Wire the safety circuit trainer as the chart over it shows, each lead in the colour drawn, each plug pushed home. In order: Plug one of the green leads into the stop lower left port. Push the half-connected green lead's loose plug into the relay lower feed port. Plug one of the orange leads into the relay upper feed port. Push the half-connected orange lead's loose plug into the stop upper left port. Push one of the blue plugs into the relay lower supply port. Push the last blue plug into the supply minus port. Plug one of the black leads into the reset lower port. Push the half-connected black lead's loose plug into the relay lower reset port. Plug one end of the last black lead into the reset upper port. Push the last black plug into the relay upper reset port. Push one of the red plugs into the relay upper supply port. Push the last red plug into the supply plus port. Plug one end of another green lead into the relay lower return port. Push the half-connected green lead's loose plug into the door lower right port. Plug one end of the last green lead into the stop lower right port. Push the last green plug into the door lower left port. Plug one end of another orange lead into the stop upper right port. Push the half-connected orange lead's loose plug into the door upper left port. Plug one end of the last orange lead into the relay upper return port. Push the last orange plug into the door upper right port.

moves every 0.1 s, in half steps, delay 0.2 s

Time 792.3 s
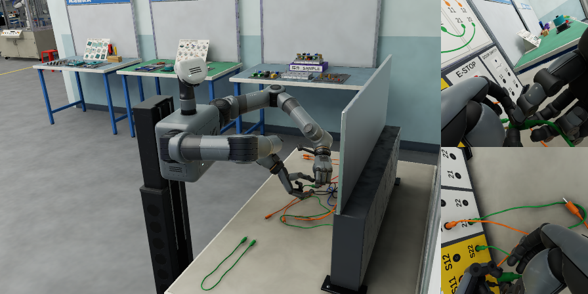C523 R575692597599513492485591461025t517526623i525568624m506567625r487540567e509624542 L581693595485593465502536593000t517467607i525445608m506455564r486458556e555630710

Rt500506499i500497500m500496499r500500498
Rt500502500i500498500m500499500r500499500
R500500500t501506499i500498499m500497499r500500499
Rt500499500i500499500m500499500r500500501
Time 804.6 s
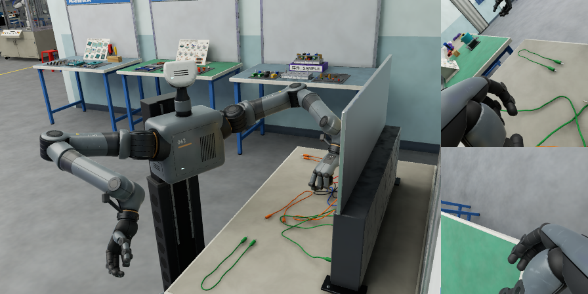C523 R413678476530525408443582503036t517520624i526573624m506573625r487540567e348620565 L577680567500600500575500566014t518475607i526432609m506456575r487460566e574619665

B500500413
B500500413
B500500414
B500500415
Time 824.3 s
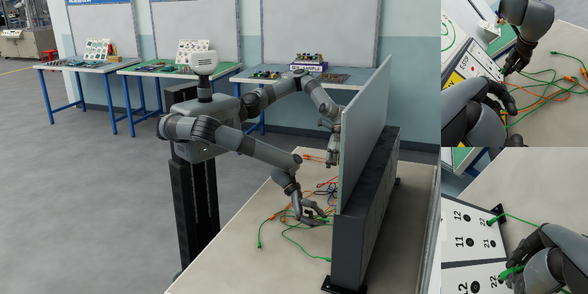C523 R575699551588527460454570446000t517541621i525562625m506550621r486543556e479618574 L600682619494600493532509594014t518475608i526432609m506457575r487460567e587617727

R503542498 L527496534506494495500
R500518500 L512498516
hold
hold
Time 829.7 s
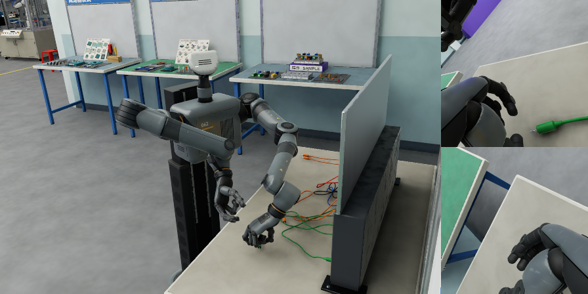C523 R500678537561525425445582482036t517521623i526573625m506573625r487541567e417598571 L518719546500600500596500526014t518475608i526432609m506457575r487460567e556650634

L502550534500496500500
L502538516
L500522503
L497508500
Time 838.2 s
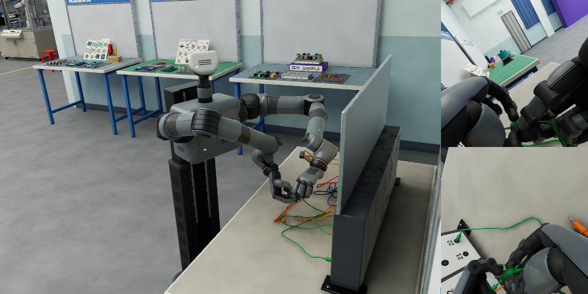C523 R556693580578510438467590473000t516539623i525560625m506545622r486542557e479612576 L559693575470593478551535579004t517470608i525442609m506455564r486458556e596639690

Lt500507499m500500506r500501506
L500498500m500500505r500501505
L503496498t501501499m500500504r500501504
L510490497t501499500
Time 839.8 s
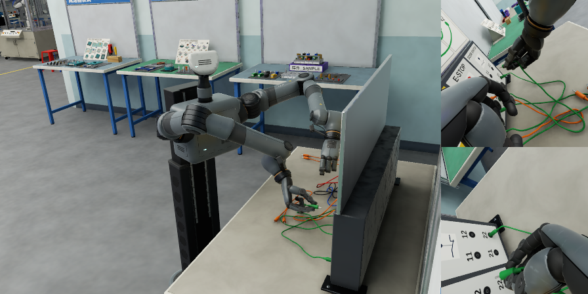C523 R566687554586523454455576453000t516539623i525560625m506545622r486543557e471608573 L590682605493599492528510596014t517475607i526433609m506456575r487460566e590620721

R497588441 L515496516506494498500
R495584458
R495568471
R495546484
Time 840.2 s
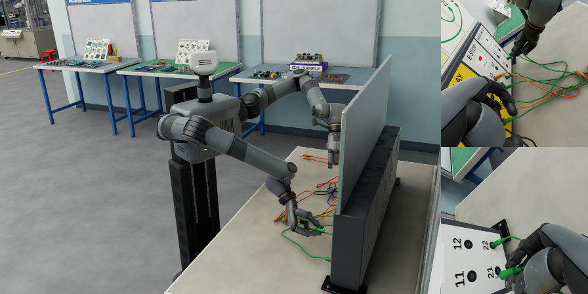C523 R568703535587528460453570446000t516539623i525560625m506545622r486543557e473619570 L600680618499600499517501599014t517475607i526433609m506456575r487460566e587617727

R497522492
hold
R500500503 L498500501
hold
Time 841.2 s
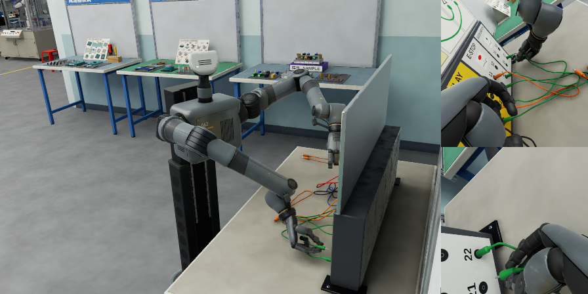C523 R567713531587528460453570447000t516539623i525560625m506545622r486543557e474626569 L600680618499600500517500599014t517475607i526433609m506456575r487460566e587617727

hold
R515498496500496503500
R528498490501494504500
R533498487502494506500
R532498485502494503500
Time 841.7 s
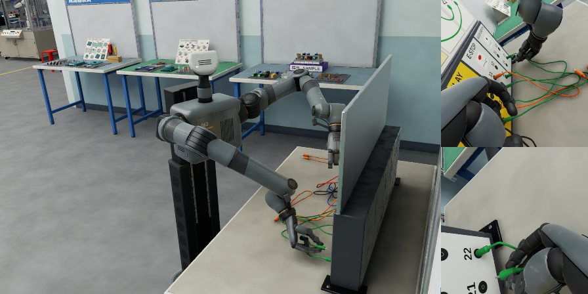C523 R568713530588529461453570446000t516539623i525560625m506545622r486543557e475627569 L600680618499600500517500599014t517475607i526433609m506456575r487460566e587617727

R528498488501496502500
R523500487
R521500488
R523498487
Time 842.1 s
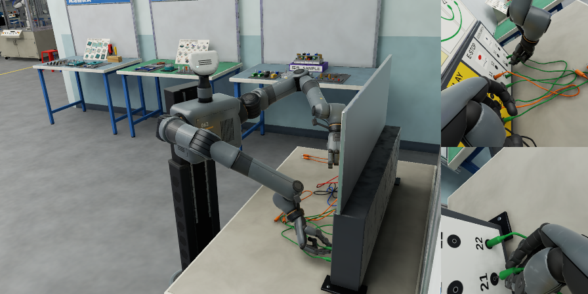C523 R575713528588532465453569445000t516539623i525560625m506545622r486543557e478630571 L600680618499600500517500599014t517475607i526433609m506456575r487460566e587617727

R524500486
R529500485
R526500484 L506504498500500500500
R523500487
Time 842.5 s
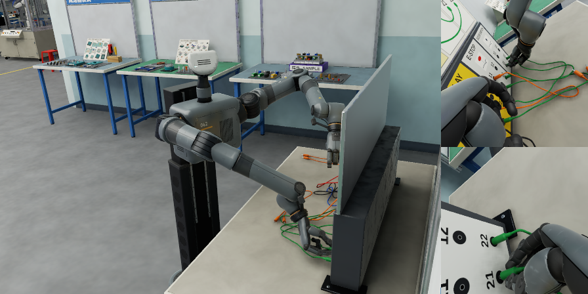C523 R577713526588532465453569445000t515540622i525560625m506545622r486543557e479633572 L599680618500600499517501599014t517475607i526433609m506456575r487460566e587617727

hold
hold
R515500490t506528487 L494508499500514500500
R512500493t504518493i499489496m500499498r500499502 L481514502500530500500
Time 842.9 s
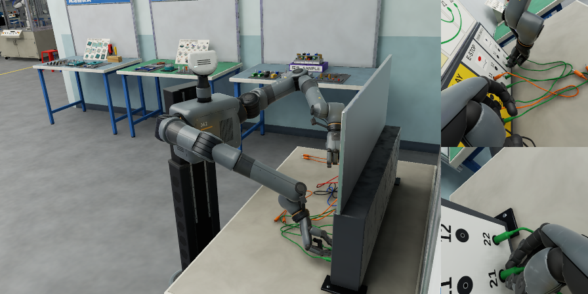C523 R578713526588532465453569446000t515540622i525560625m506545622r486543557e480634573 L599680618500600499517501599014t517475607i526433609m506456575r487460566e587617727

R506500495t502496500i500502499m500511501r500498506 L463522504501548502500
R500500500t501481502i501511500m500524504r500499507 L451526506501560502500
R491502502t501478502i501512500m500526503r500499506e496486498 L443532509501568502500
R476500509t501483501i501511500m500518501r500499507e492480493 L440538512501568502500
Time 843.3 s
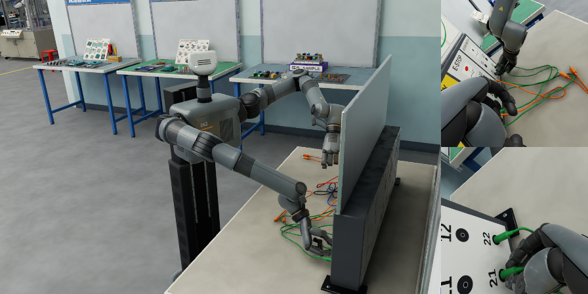C523 R578713526588532465453569445000t515540622i525562625m506548622r487541559e480633572 L594682620500600499536501593014t517475607i526433609m506456575r487460566e587618726

R459496520t500494500i500504500r500499506e480470488 L436544513500568500500
R446492528m500502500r500500503e470458485 L435550511500568500500
R432478531502502499500t500501500i500499500r500500499 L437560511501568502500
R426460529502506499500 L440566512501568502500
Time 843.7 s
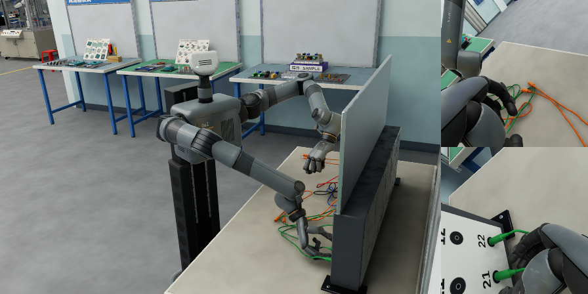C523 R574713528588532465453569445038t517519624i526574625m506573625r487540568e478628571 L582690622500600500576500564014t517475607i526433609m506456575r487460566e591621720

R418450522502512496500 L440572515500568500500e516538444
R408446517503520495500 L440576515500566500500e513536439
R401446510505524493500e431444491 L444574514500560500500e510542441
R397448505504526492500e429448495 L453566509500552500500e506542449
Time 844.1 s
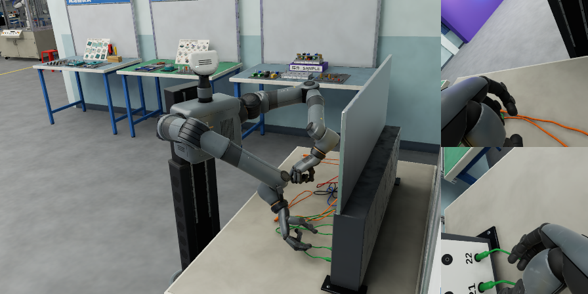C523 R558706534587531462452571448037t517520624i526573625m506574625r487540567e467616567 L569704625499600500598501519014t517475607i526433609m506456575r487460566e595629709

R396448501504528492500 L469546506500534500500
R396452504505530493500 L485524504500516500500
R396450504504530492500
R396450504504530492500 L500500503
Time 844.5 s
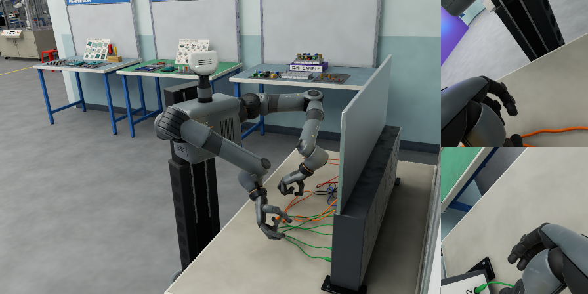C523 R536695536580528447447575460037t517520624i526573625m506574625r487540567e451605566 L559718627499600500598501481014t517475607i526433609m506456575r487460566e596637698

R397450503504530492500e410472515
R402452502504528492500e409476521
R417460502503524495500e419486521
R440472502502518496500e438496516
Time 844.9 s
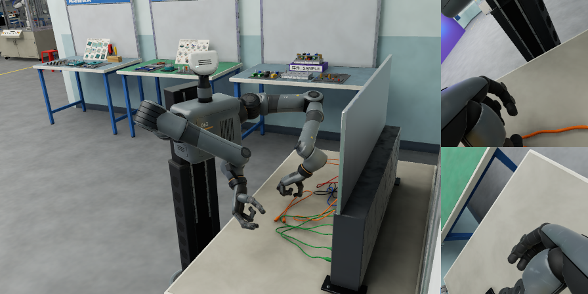C523 R513684536569525432445579473037t517520624i526573625m506574625r487540567e432599568 L559719627499600500598501480014t517475607i526433609m506456575r487460566e596637698

R469486499e466498509
R490494497
L502500499
hold
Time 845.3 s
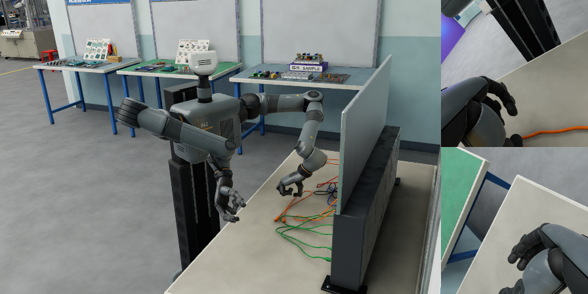C523 R500678537561524425445582482037t517520624i526573625m506574625r487540567e418598571 L558719627499600500598501480014t517475607i526433609m506456575r487460566e596638698

R500500500
hold
hold
R499500498
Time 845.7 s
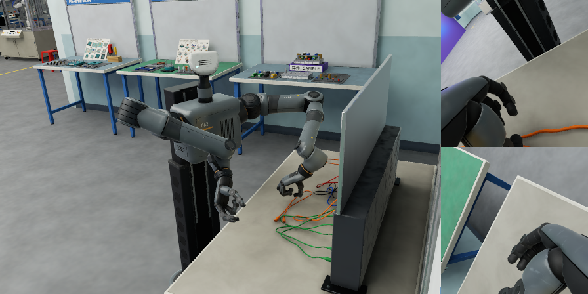C523 R500678537561524424445581482037t517520624i526573625m506574625r487540567e418598571 L559719627499600500598501480014t517475607i526433609m506456575r487460566e596637698

hold
hold
hold
L510524515500502497500t500496500i499505500
L518546529
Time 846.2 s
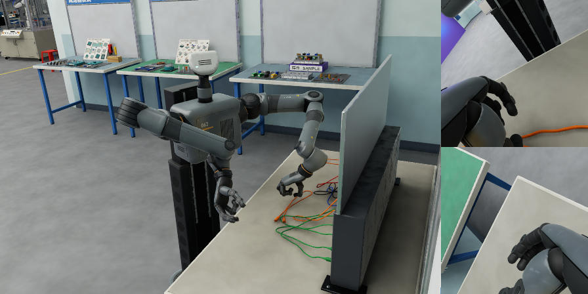C523 R500678537561524424445581482037t517520624i526573625m506574625r487540567e418598571 L559719627499600500598501480014t517475607i526433609m506456575r487460566e596637698

L514550524
L509542511t500498500i500501500
L502526503t501500499i500502499
Lt500501501i500500501
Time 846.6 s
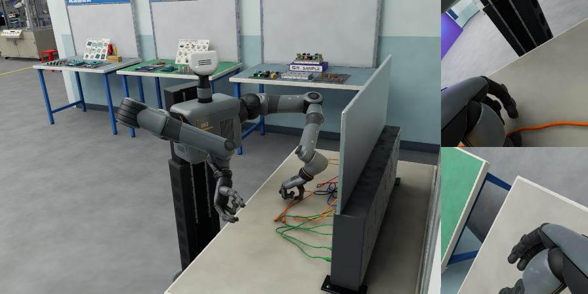C523 R500678537561524424445581482037t517520624i526573625m506574625r487540567e418598571 L561726631500600500598500479009t517472607i525437609m506456575r487460566e596640700

Lt500501501i500500501
Lt501496500i500503500m500500498r500500498
Lt501493498i500506498m500500497r500500497
Lt501492498i499507497
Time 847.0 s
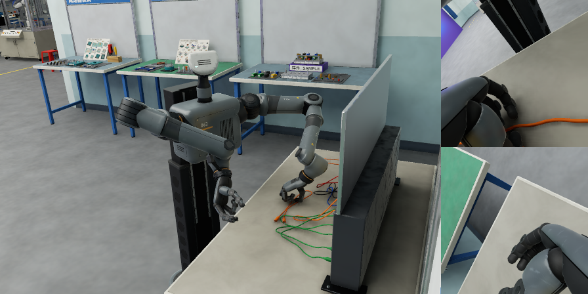C523 R499678537561524424445581482037t517520624i526573625m506574625r487540567e418598571 L561728631500600500598500479008t517472607i525438608m506456575r487460566e596641700

L498506501t501493498i500506498m500500497r500500497
L495498504t501494499i500504499m500500497r500500497
L493488511i500503500m500500497
L491486527t500496500i500503500m500500497r500500497
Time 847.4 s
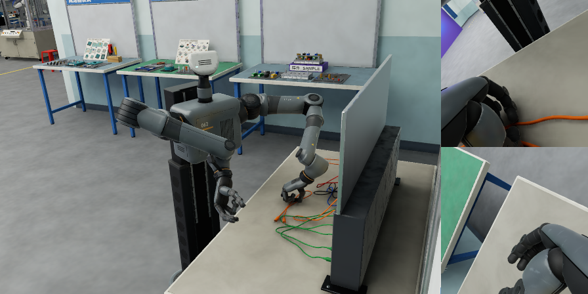C523 R500678537561524424445581482037t517520624i526573625m506574625r487540567e418598571 L562729631501600500598499479000t518465604i525445605m506456572r487460563e596641700

L485488545t500496500i500504500m500500497
L479492557t500495499i500504499m500500497r500499497e496476544
L480496562t499500503i500500503m500500507r500500507e494472543
L482498558t499499503i500501503
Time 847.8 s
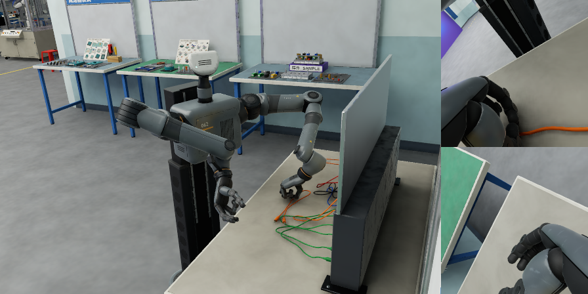C523 R500678536561524424445581482037t517520624i526573625m506574625r487540567e418598571 L560727635500600500598500479000t518461604i524448605m506456568r487459560e596639705

L489498534t500498502m500500507
Lt500499500i500501500
Lt501497498i500503498m500500499r500500499
L500498500m500500497r500500497
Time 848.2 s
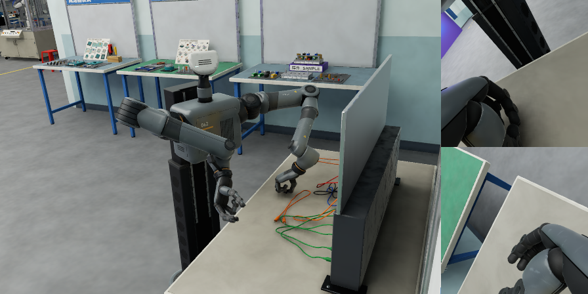C523 R500678537561524424445581482037t517520624i526573625m506574625r487540567e418597571 L556726648501600500598499479000t517461608i524449609m506456574r487460566e594634713

L500488500t500501499i500499499m500500498r500500498
L499474498500498500500t500508502i501491500m500500501r500500501
L500464487500488500500t500512502i502486501
L503458472500476500500t500511501i501487501m500500502r500500502
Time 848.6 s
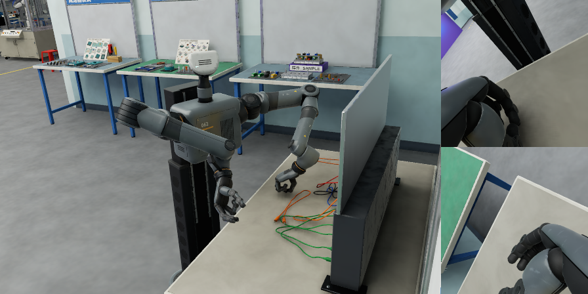C523 R500678536561524424445581482037t517520624i526573625m506574625r487540567e418597571 L556725648500600500598500479000t517460607i524449608m506456572r487459564e594633714

L505462448500460500500t500507499
L506472431500444500500
L507478423500436500500
L508480420500434500500
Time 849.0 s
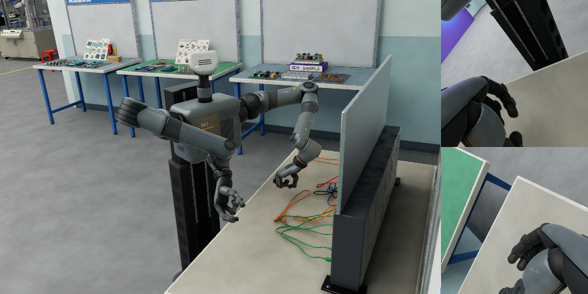C523 R499678537561524424445581482037t517520624i526573625m506574625r487540567e418597571 L557717643501600500600499491009t517472608i526435609m506456574r487460566e594630715

L506478418497432500500e502492486
L508478420497432500500e502486486
L508478420499432498500e503492485
L506478421499434498500e504498479
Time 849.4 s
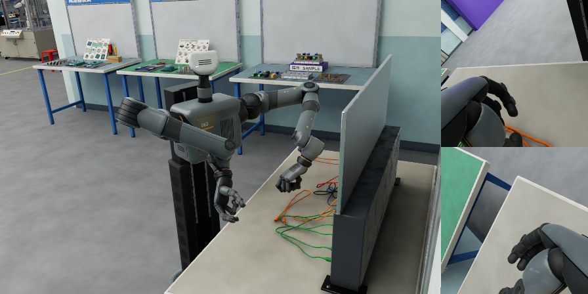C523 R500678537561524424445581482037t517520624i526573625m506574625r487540567e418598571 L558712625500600501590499543012t517473607i526434609m506456575r487460566e594630712

L503480423497434500500
L502484429496432498500
L493496447498434497500
L482508468499434498500
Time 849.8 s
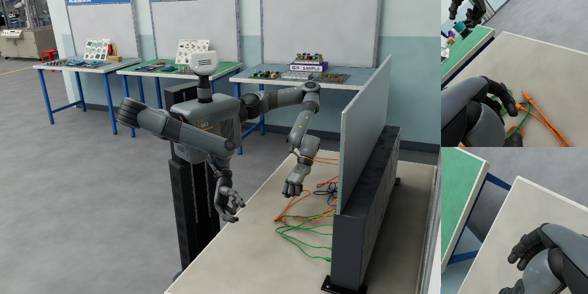C523 R500678537561524424445581482037t517520624i526573625m506574625r487540567e418598571 L560707608500600501559499581012t517473607i526434609m506456575r487460566e595629707

L475518484497434500500
L472524494496432498500
L471524495498432497500
L471524495498432497500
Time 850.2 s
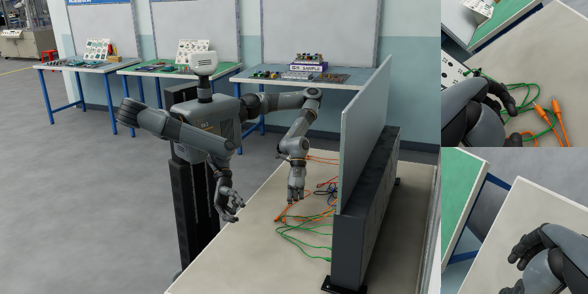C523 R500678536561524424445581482037t517520624i526573625m506574625r487540567e418598571 L557707600500600502520498598012t517473607i526434609m506456575r487460566e596636703

L471524495499432498500
L471524495499432498500
L471524495499434498500e477562429
L472524497500436497500e470560427
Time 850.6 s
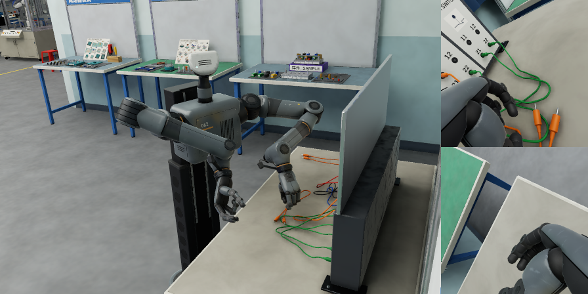C523 R500678537561524424445581482037t517520624i526573625m506574625r487540567e418598571 L552712599499600500470500595012t517473607i526434609m506456575r487460566e595651695

L478520497500446497500e470548437
L483514498500462497500
L490508500500478497500
hold
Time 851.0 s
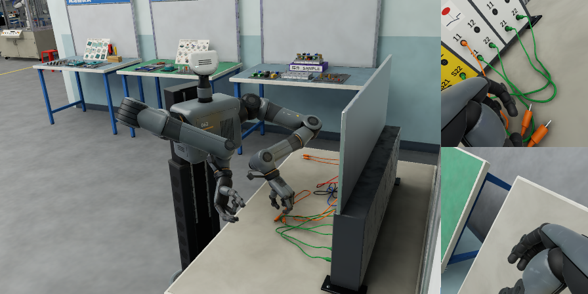C523 R499678536561524424445581482037t517520624i526573625m506574625r487540567e418597571 L545718597499600500427500568012t517473607i526434609m506456575r487460566e590663682

hold
hold
L485524491
L475544484
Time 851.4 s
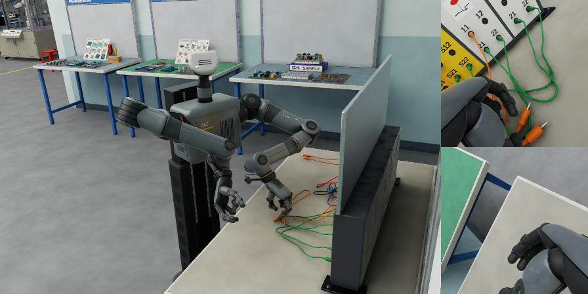C523 R500678537561524424445581482037t517520624i526573625m506574625r487540567e418598571 L544719597500600500420500560012t517473607i526434609m506456575r487460566e588666679

L478548489
L492538496
L500524503
L501508502
